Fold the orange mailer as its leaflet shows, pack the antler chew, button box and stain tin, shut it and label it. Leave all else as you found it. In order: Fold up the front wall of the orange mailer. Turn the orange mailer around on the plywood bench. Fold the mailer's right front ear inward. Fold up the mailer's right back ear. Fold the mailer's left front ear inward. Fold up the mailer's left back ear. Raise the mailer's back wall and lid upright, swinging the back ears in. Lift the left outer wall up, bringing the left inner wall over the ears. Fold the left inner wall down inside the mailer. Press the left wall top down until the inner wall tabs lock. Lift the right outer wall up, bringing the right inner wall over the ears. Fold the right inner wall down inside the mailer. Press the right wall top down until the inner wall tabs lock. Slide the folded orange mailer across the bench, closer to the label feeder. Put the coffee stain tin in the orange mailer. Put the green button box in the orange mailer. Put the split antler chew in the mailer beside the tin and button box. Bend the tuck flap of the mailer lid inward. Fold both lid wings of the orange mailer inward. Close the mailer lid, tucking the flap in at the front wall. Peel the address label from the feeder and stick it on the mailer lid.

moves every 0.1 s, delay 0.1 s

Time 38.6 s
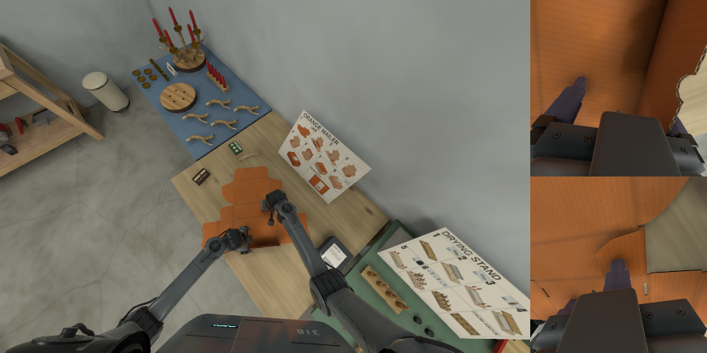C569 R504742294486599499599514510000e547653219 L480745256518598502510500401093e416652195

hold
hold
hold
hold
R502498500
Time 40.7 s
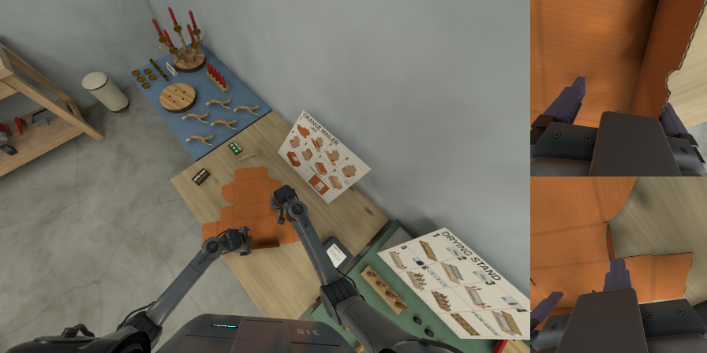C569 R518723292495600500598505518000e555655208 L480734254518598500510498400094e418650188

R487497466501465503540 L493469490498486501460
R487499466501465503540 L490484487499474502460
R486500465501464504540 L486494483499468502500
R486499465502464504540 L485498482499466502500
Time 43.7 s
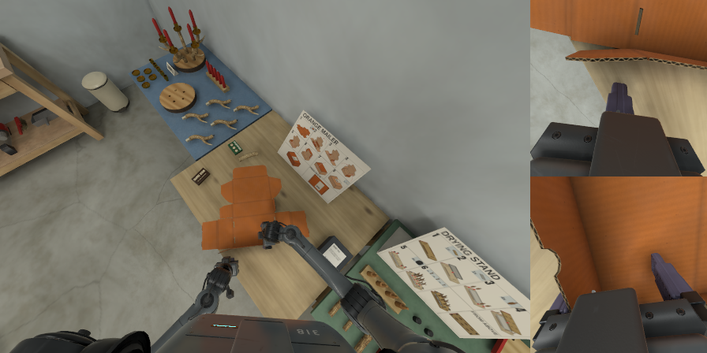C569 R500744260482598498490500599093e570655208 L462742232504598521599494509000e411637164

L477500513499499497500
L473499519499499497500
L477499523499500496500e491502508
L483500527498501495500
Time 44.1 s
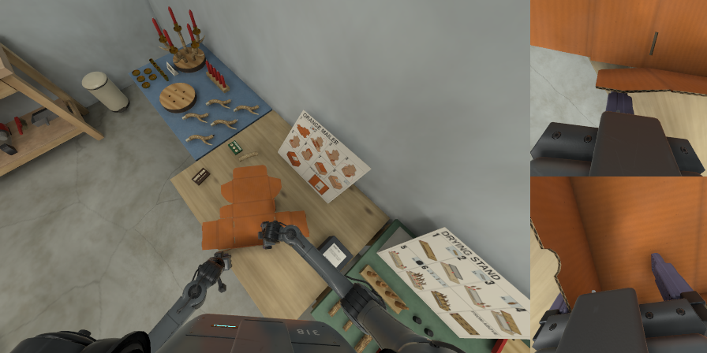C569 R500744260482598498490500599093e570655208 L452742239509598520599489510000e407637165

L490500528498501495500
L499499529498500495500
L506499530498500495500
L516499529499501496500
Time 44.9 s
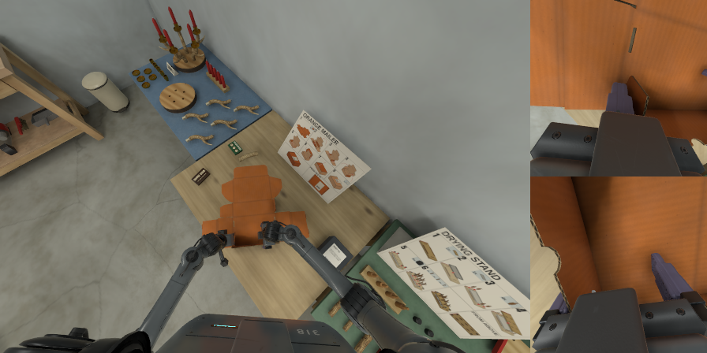C569 R500744260482598498490500599093e570655208 L462742259521597514597478509000e417647179

L527500494499500499500
L526500485499500499500
L522500480499500499500
L512500485
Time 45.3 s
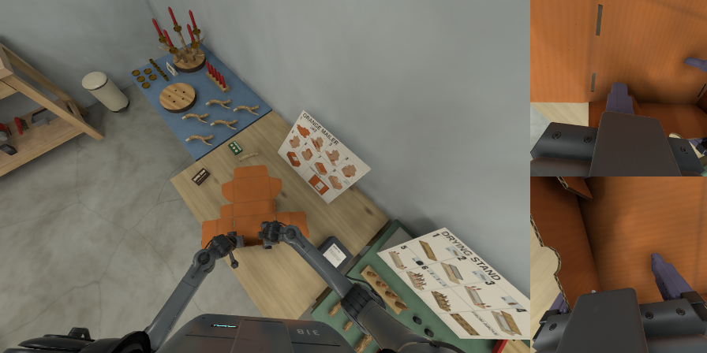C569 R500744260482598498490500599094e570655208 L473741254522597513597477509000e420648178

hold
hold
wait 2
L499501498
L489501508
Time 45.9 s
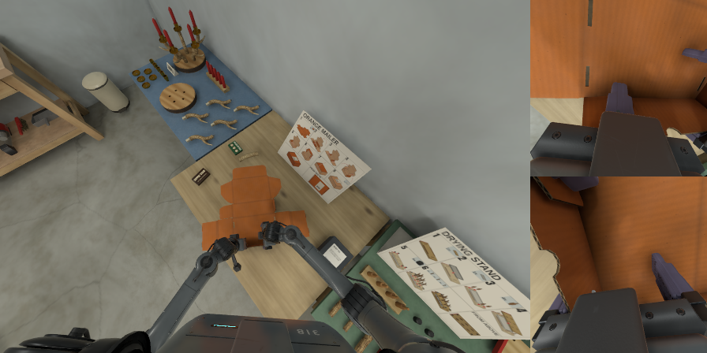C569 R500744260482598498489500599094e570655207 L474741253522597513597476509000e420647177

L477501517501500501500
L469500516
L467500507501500502500
L467500497501500502500e483493494
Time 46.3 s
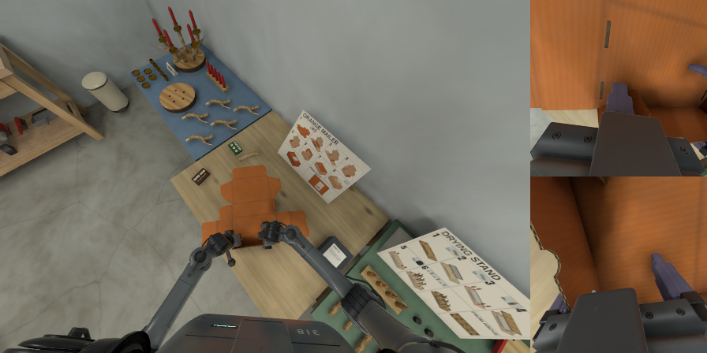C569 R500744260482598498489500599093e570655208 L464741259521597514597477509000e418647179

L467500492501500502500
L465500503497500507500
L465500520493500511500
L465499530491500513500
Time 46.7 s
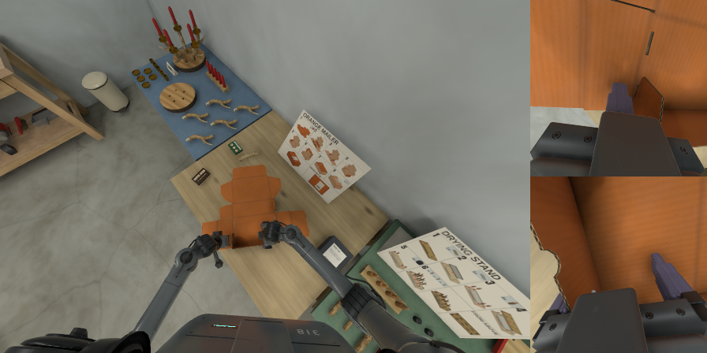C569 R500744260482598498490500599093e570655208 L450742259513598511598485509000e413647182

L467500530491500512500
L474500534493499509500
L482500539496500505500
L488501543499500502500
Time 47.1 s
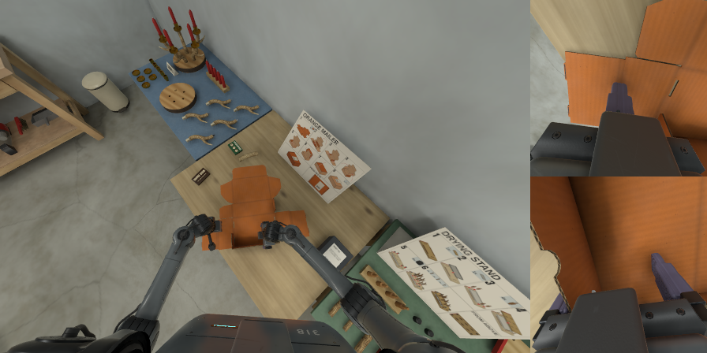C569 R500744260482598498490500599093e570655208 L437742274498600500599502511000e417652198

L491501542
L496500526
L499500509
hold
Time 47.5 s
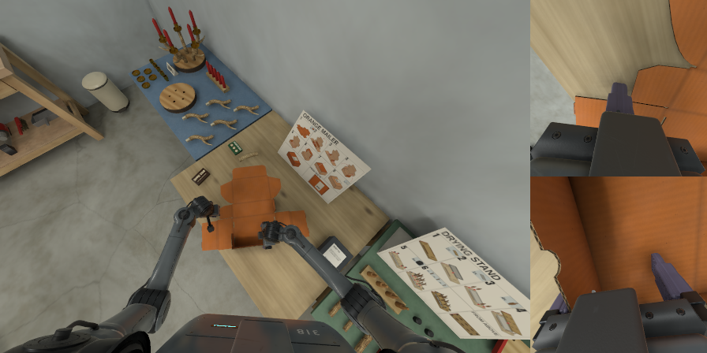C569 R500744260482598498490500599093e570655208 L435742288497600500599503511000e419654209

hold
L500507499
L501513499
L504509500
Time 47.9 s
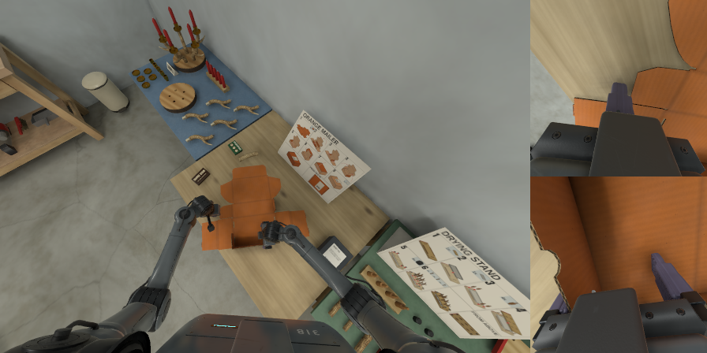C569 R500744260482598498490500599093e570655208 L435744288497600500599503511000e419653210

L507502502
L510500502
L510499502
L506496501
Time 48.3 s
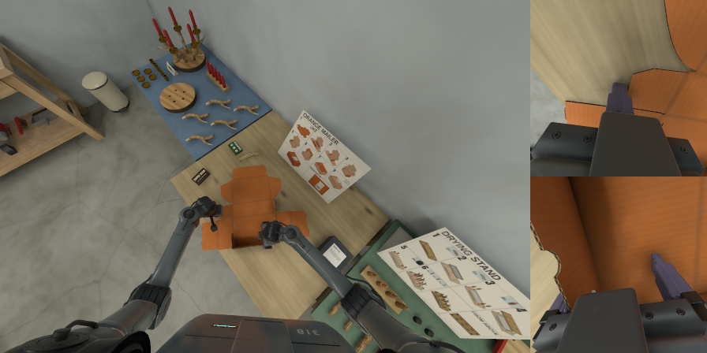C569 R500744260482598498490500599093e570655208 L438746288497600500599503511000e419654211

L505491501
L506487500
L507485500
L510484501500500498500
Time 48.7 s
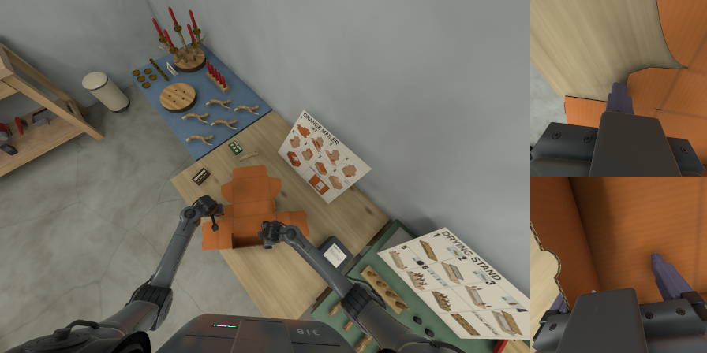C569 R500744260482598498490500600093e570655208 L439741289496600500599504511000e421654209

L512483501500500496500
L517483501501500494500
L520484501501500492500
L526486502501501492500
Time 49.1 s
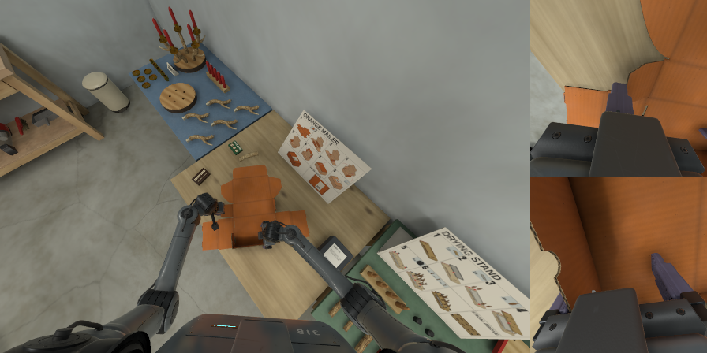C569 R500744260482598498490500600093e570655208 L444733289502600500599498511000e429655206

L530490503501501493500
L531496503501500494500
L530500504501499495500
L530509504500500497500
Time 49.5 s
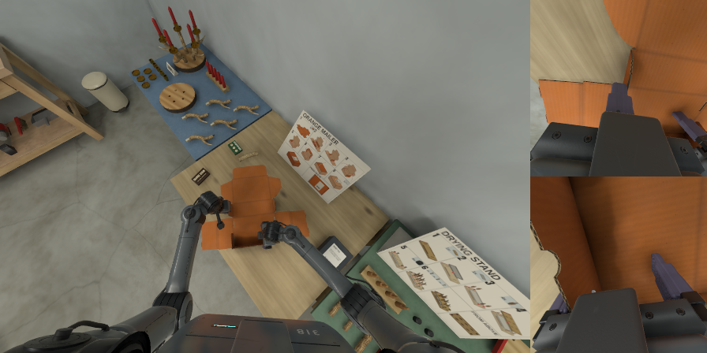C569 R500744260482598498490500599093e570655208 L456730290512599502599488511000e436656206

L527518504
L518524502
L510526501
L505521500
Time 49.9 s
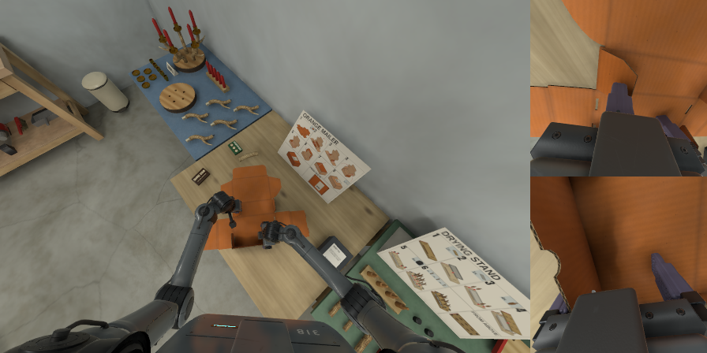C569 R500744260482598498490500599093e570655208 L467738292513599501599487511000e434655212

L501514500e494499508
L500507500
hold
L499500500
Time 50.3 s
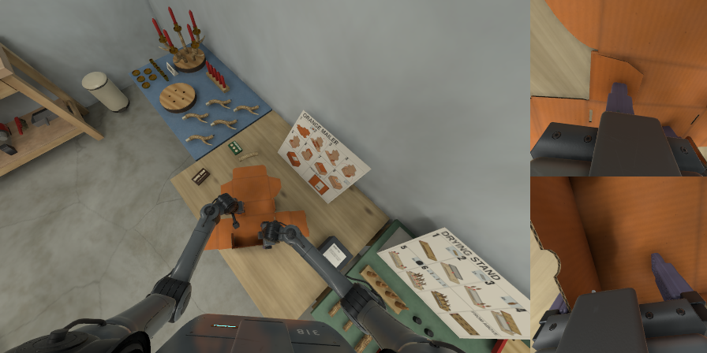C569 R500744260482598498490500599093e570655208 L468744292513599501599487511000e432655214

hold
hold
L498498500
L495489499
L490480499
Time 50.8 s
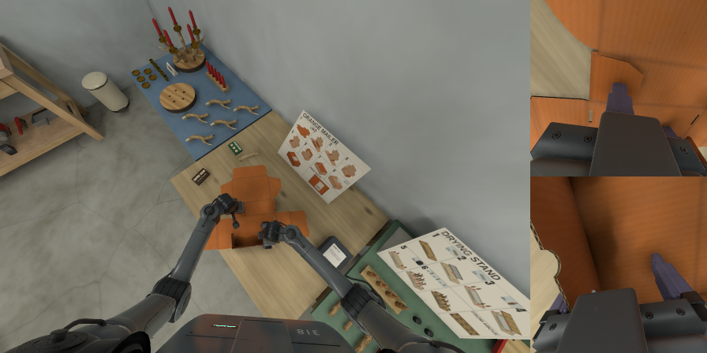C569 R500744260482598498490500599093e570655208 L468742292514599502598486511000e433655213

L483478498500500502500
L478481497499500504500
L473487496499500506500
L472493497499500507500
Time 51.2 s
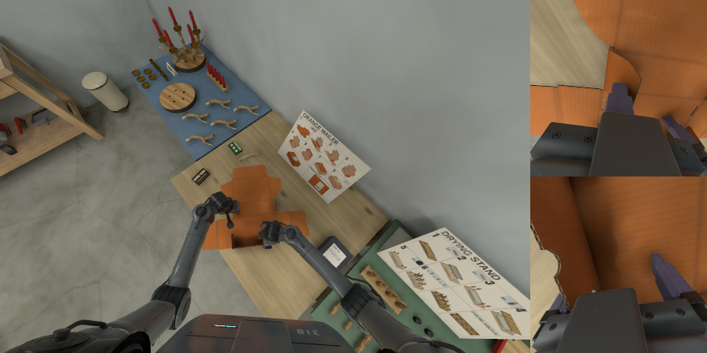C569 R500744260482598498490500599093e570655208 L460734291510600501599490511000e432655208

L481497498499500505500
hold
L500500500500500501500
hold
